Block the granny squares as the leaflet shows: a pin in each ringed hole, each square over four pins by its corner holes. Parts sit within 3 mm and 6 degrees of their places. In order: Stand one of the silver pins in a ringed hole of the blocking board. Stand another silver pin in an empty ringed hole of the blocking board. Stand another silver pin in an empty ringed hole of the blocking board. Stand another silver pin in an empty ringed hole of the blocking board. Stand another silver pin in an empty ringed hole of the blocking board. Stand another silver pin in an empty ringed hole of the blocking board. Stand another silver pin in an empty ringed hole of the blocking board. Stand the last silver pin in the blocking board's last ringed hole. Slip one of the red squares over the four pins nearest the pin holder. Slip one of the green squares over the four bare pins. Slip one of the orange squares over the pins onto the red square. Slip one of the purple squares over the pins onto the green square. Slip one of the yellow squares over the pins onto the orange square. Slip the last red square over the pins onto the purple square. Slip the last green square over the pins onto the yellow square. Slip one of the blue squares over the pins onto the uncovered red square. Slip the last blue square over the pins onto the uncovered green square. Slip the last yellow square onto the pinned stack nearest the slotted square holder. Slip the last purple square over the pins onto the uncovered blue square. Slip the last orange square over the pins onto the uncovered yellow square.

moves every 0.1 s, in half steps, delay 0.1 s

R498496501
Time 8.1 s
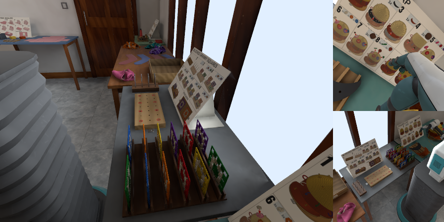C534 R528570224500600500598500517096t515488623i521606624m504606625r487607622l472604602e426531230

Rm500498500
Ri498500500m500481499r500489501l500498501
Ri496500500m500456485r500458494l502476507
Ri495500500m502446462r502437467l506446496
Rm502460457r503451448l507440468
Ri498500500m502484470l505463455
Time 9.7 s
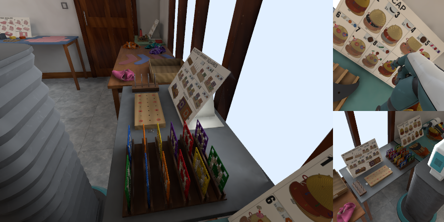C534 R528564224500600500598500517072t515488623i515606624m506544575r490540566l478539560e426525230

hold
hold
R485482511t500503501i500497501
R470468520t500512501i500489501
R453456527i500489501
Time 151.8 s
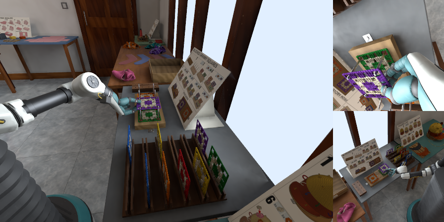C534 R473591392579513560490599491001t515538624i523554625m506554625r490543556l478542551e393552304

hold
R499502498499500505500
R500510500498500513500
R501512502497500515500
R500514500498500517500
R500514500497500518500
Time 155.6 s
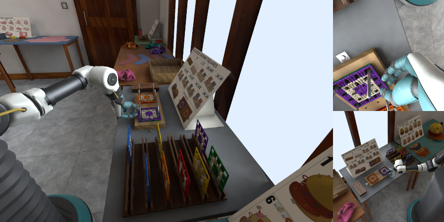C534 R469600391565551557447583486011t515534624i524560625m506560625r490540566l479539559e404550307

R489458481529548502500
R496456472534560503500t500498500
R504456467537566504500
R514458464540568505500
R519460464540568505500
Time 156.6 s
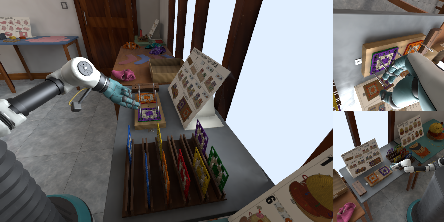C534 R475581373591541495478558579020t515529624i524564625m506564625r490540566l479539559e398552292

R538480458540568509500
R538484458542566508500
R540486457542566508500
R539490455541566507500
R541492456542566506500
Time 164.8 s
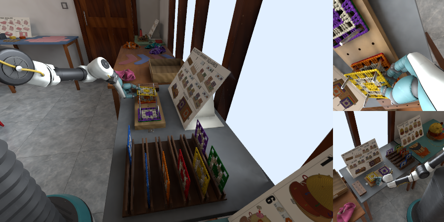C534 R467595432580523555480597488001t515538624i523554625m507554625r490543556l478542551e396535347

Rt500503499i500499499m499498499
R497498499t500499500i500501500m500501500
Rt500497500i500503500m501503500
Rt500496500i500504500m501504500
hold
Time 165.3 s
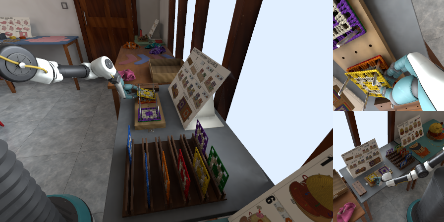C534 R467597432578531554472595487005t515535624i524556625m507555625r490543556l478542551e398533348

Rt500499500i500503500m500504500r500498502l500499502
Rm499503500r500497503l501498503
R497496499499500503500r500498506l501498505
R496498498499500510500l500499503
R495498499497500518500
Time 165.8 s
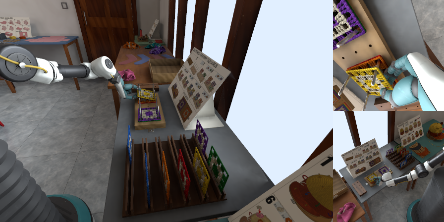C534 R467597432578532554471595487012t515533624i524560625m507560625r490540559l479540554e398533348

R489500497497500523500r500500502l500500502
R485500497497500523500r500500502
R481502495496500521500r500500502
R479500496496500516500r500500502l500500502
R482502497497500511500r500500502
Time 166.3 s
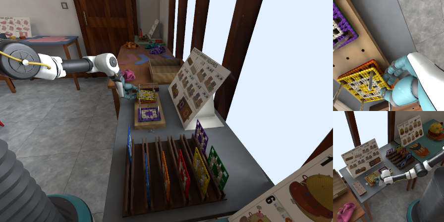C534 R465598431571546553455588484012t515533624i524560625m507561625r490540564l478540557e400532349

R486500499500500507500r500500502l501500501
R493498500l501500501
Rl501499501
R503498498
R504496500
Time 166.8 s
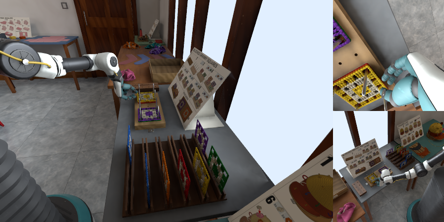C534 R462599431568551553449585483012t515533624i524560625m507561625r490540566l479539559e400532349

R504496500
R502496499
hold
hold
R497496499
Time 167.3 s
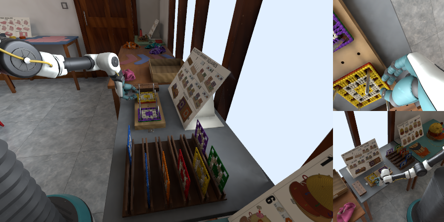C534 R463599431568551553449585483012t515533624i524560625m507561625r490540566l479539560e401531350

hold
R497494499
R488480495504506500500
R480466489510516501500t500496500i500504500m500504500
R480454470520532502500
R493448448532546503500
R508450429539556503500
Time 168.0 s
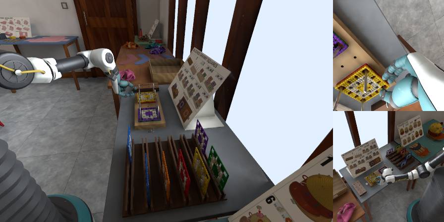C534 R461592427575547546447585500019t515530624i524564625m507564625r490540566l479539560e397537344

R521450416541564504500
R532454410542566506500
R538456409544568505500
R542460412543568503500
R545462410543568503500
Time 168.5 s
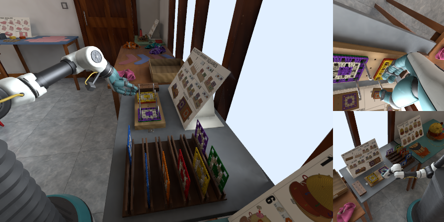C534 R468581404591539514460571558020t515529624i524564625m507565625r490540566l479539560e392548323

R550468409543566503500
R551472408543566503500
R554476409543566503500
R556478408541566504500
R559482402541568504500
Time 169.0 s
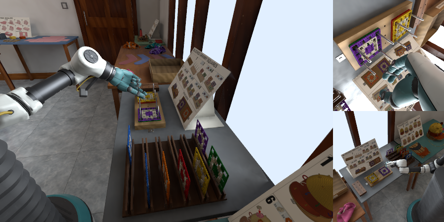C534 R482574379586545476504540592020t515529624i524564625m507565625r490540566l479539560e399551305

R561486398543568503500
R564492394544568505500
R565496389542566506500
R566500386541566504500
R563506385540564505500
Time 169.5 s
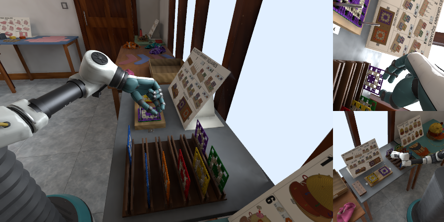C534 R498573350561563452557507582020t515529624i524564625m507565625r490540566l479539560e416546286

R561510385539560503500
R560512383537558504500
R554514389535556505500
R547516397533554504500
R534514423526542501500
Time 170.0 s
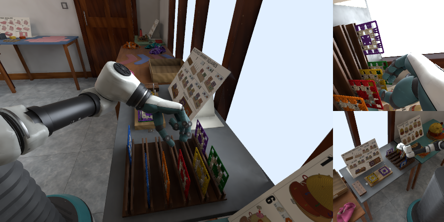C534 R512578320532582452590489541020t515529624i524564625m507565625r490540566l479539560e434527265

R521508451519528501500
R509502479510514501500
R501498495503506501500
hold
hold
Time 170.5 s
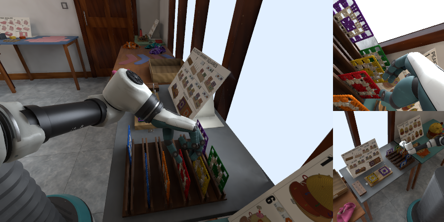C534 R516580311523587457596486523020t515529624i524564625m507565625r490540566l479539560e440518260

hold
hold
hold
R499498503
hold
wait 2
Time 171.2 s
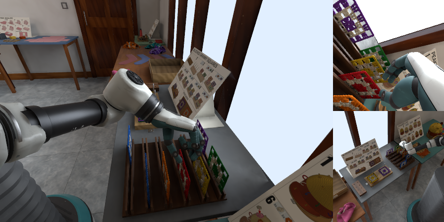C534 R516580311523587457596486523020t515529624i524564625m507565625r490540566l479539560e439518260

R499514503
R499530503500502500500t500502500i500498500m500497500
R497536502t500504499i500499500m499498499
R497530502t500504500i500497500m500496500
R497516502t500504500i500496500m500496500
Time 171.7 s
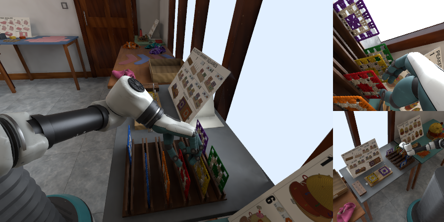C534 R516585311522587457597487522018t515530624i524563625m507563625r490540566l479539560e436524263

R498504501
Rt500503500i500496500m500496500
Rt500503500i500496500m500496500
Rt500503500i500496500m500496500
Rt500503500i500496500m500495500
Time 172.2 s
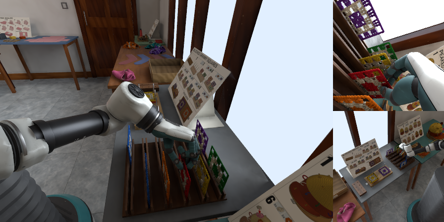C534 R516588311522587457597486522007t515536624i524558625m507558625r490540566l479539560e434527264

Rt500499500i500496500m499500500
Rt500501500i500498500m500499500
R498498501t500507498i499499499m500497499r500500499l500500499
Rt501513496i499497498m500494497r500500497l500500498
Rt501516494i499494497m499493496l501500497
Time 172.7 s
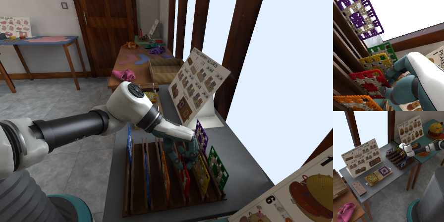C534 R516588311522587457597486522003t515536625i524554625m507555626r490540566l479539560e434526264

R498492501t501514495i499494498r500500497
R498470501r500500497l501501497
R499448503497498499500i498494498r500500497
R497440511487488498500r500500497l500500498
R490446522475474496500r500500497l500500498
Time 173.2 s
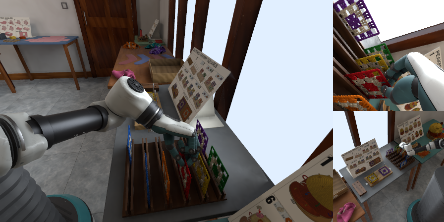C534 R516583311523587456596486523001t515538624i524554625m506554625r490540561l479540555e437522262

R481456543462460494500
R473466562452452493500r500501498l500501498
R467474574448450493500
R462478579447448491500
R458484579447448491500r499501499l500501499
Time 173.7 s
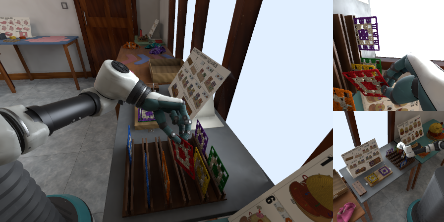C534 R512572322544568441582496557001t515538624i523555625m506554625r490541558l479540552e433529267

R455488579447446491500
R452490578448448493500
R452492578447448491500r500501499
R451496576447448491500
R450498574447446491500
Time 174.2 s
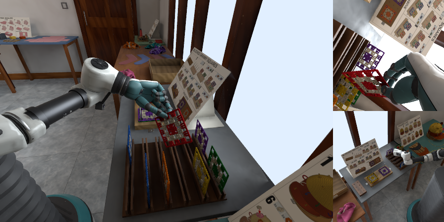C534 R502568343576535445549526583001t515538624i523555625m506554625r490542557l478541551e417544281

R448500574448446493500
R448504571448448493500
R452508569447448491500
R451510567447448491500
R452514565447448491500
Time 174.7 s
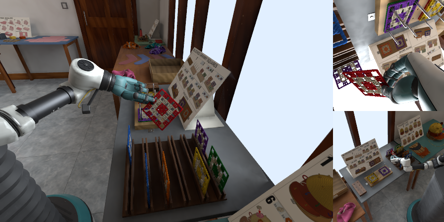C534 R490569363597509476513563576001t515538624i523555625m506554625r490542556l478541551e403551290

R455518563449446492500
R459522561449446492500
R461526557447446491500
R465532552447448491500
R471536549448448493500
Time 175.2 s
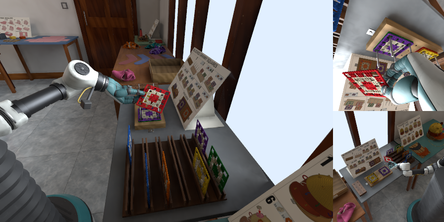C534 R479574381598501521491591540001t515538624i523555625m506554625r490542556l478541551e393553298

R477536541452450493500
R485536530457456493500
R491526517467466496500
R495516507477476497500
R498508501
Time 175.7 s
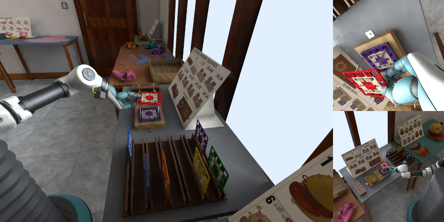C534 R473584391582511556489599497001t515538624i523555625m506554625r490542556l478541551e392552304

R498502501496496500500
hold
hold
R496510500503500494500
R494522501505500488500
